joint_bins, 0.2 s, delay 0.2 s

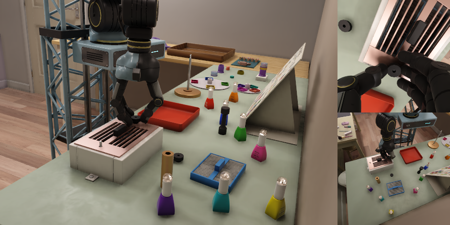R joints 16 26 -26 130 21 28 89, 439 -305 94, -1 -2 -100, -84 -54 2, 22, tips 0 -23 175, 30 16 177, 0 22 179, -30 18 177. Torso joints 483. Camera 921 -913 407, -49 79 -36, 84 54 6

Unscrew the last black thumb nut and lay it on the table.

146 125 148 129 111 125 65 12 128 128 128 128 128 128 128 128 128 128 127 128 128
